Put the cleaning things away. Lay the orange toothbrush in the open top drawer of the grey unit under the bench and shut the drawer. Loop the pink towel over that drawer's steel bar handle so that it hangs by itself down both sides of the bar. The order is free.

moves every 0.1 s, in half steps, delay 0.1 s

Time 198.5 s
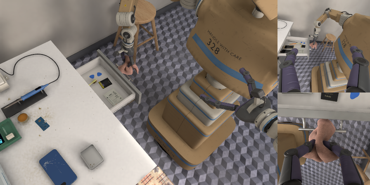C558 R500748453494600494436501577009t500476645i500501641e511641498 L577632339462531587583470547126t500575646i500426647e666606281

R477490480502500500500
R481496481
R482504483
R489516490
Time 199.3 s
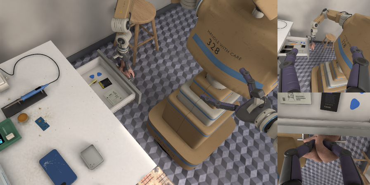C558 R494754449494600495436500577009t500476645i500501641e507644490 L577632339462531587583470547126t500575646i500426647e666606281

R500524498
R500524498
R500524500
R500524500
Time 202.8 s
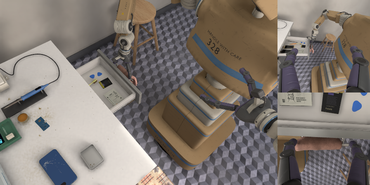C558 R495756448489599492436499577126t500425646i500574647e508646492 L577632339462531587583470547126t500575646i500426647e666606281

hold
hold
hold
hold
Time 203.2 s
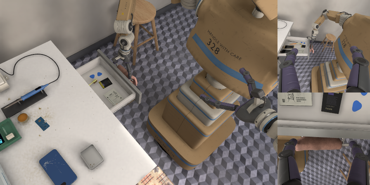C558 R495756448489599492436499577126t500425646i500574646e508646492 L577632339462531587583470547126t500575646i500426647e666606281

R500498498498500502500
R493498493495500507500
R486496488490500511500
R482494485488500512500
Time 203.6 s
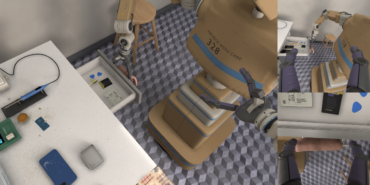C558 R494756447487599490436499577126t500425646i500574646e508646493 L577632339462531587583470547126t500575646i500426647e666606281

R476494482488500514500
R463496468485500518500
R446496455485500520500e492506485
R439494448482500522500i500501500e489508478
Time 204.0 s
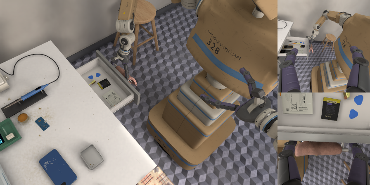C558 R488756442477595481436500577126t500425646i500574646e508647493 L577631339462531587583470547126t500575646i500426647e666605281

R436494443482500522500t500501500
R434496443482502524500
R436496443482504524500
R436496445482508525500t500500501
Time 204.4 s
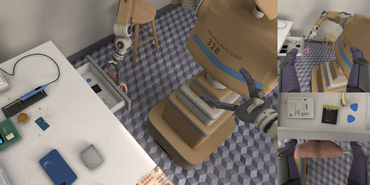C558 R475756431463588470437499578126t500426646i500575646e506651487 L577632339462531587583470547126t500575646i500426647e666605281

R436496445482512525500
R438496444482514525500
R438496444482516525500
R438496444482516524500
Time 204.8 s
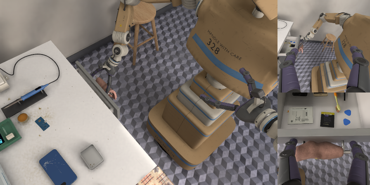C558 R461756419446576464443499582126t500425647i500575646e505658479 L577632339462531587583470547126t500575646i500426647e666605281

R441498448484516522500
R447498453489512519500t500501500
R454496458492508513500
R459496463494506509500
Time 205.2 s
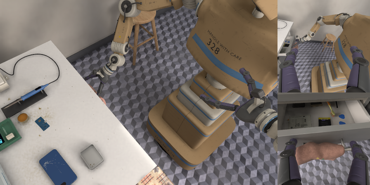C558 R448756409433564462451500587126t500425646i500575646e506666468 L577632339462531587583470547126t500575646i500426647e666605281

R461496467495504507500t500501500
R459496465497502508500
R461496465497502506500
R463496466497502506500
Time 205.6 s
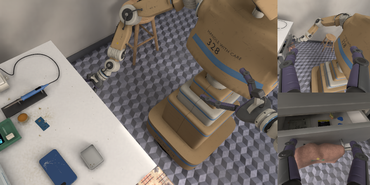C558 R440756401429559461452500588126t500425646i500575646e507670459 L577632339462531587583470547126t500575646i500426647e666605281

R468496473t500501500
R480496483
hold
R502498500500502502500
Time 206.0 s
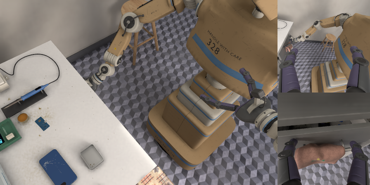C558 R434755396428557461452500588126t500426646i500575646e509672454 L577632339462531587583470547126t500575646i500426647e667605281

hold
hold
hold
R498498500
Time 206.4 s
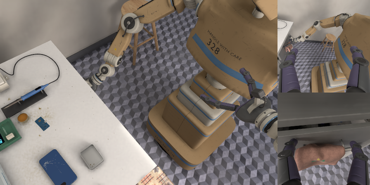C558 R434755396427556461452500588126t500426646i500575646e509673454 L577632339462531587583470547126t500575646i500426647e667605281

R494498497
R493496493t500500501
R491496493
R491498491
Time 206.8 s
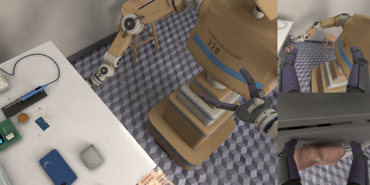C558 R433756396428557461452500588126t500425646i500575646e509673452 L577632339462531587583470547126t500575646i500426647e666605281

R493498493
R493496493
R493496493
R493496493
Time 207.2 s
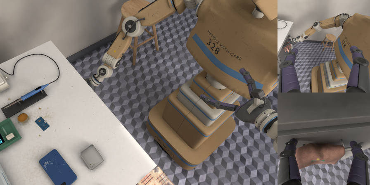C558 R431756394428557461452500588126t500425646i500575646e511675448 L577632339462531587583470547126t500575646i500426647e666605281

R495496495
R495496495
R495496495
R493496493t500500499
